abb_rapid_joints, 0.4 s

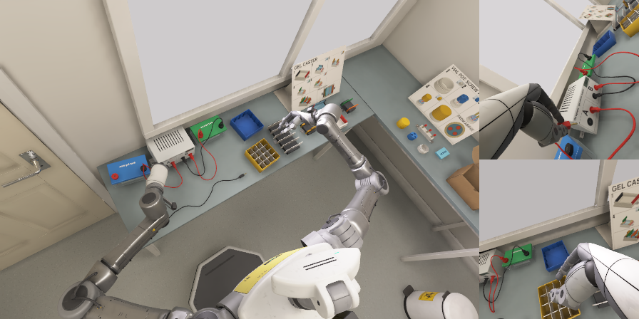R joints 5 67 8 112 82 -75 67, 556 -463 1022, 0 72 -70, 82 -40 -41, 10, tips 16 32 134, 16 69 135, 7 47 80, -11 43 71. L joints 47 53 -71 114 3 -44 50, 670 112 939, 49 1 -87, -63 69 -35, 0, tips 17 -39 134, 18 -61 135, 7 -48 68, -11 -47 60. Torso joints 755. Base. Camera 238 218 2029, 25 -37 -89, -54 -82 18
T_ROB_R: MoveAbsJ [5.2,67.3,8.5,112.2,81.8,-74.8,67.1], vmax, fine, tool0;
T_ROB_R: g_MoveTo 9.6;
T_ROB_R: Set_thumb [15.5,32.2,134.2];
T_ROB_R: Set_index [16.4,69.2,135.3];
T_ROB_R: Set_middle [7.2,46.8,80.0];
T_ROB_R: Set_ring [-10.6,43.3,71.0];
T_ROB_L: MoveAbsJ [47.5,52.6,-70.7,113.5,3.0,-43.5,50.4], vmax, fine, tool0;
T_ROB_L: g_MoveTo 0.0;
T_ROB_L: Set_thumb [16.7,-39.1,133.7];
T_ROB_L: Set_index [17.7,-61.3,135.4];
T_ROB_L: Set_middle [7.4,-48.2,68.1];
T_ROB_L: Set_ring [-10.9,-46.7,60.5];
Set_torso [755.4];
Set_base [0.0,0.0,0.0];

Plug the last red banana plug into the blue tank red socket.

T_ROB_R: MoveAbsJ [5.2,67.3,8.5,112.1,81.8,-74.8,67.0], vmax, fine, tool0;
T_ROB_R: g_MoveTo 9.5;
T_ROB_R: Set_thumb [15.4,32.4,134.2];
T_ROB_R: Set_index [16.3,68.9,135.3];
T_ROB_R: Set_middle [7.1,46.9,80.2];
T_ROB_R: Set_ring [-10.6,43.2,70.8];
T_ROB_L: MoveAbsJ [53.3,62.5,-77.2,101.1,4.0,-18.9,31.2], vmax, fine, tool0;
T_ROB_L: Set_thumb [20.6,-75.6,114.9];
T_ROB_L: Set_index [25.0,-25.2,114.4];
T_ROB_L: Set_middle [7.4,-48.0,67.8];
T_ROB_L: Set_ring [-10.9,-46.8,60.5];
Set_base [0.1,0.0,0.0];
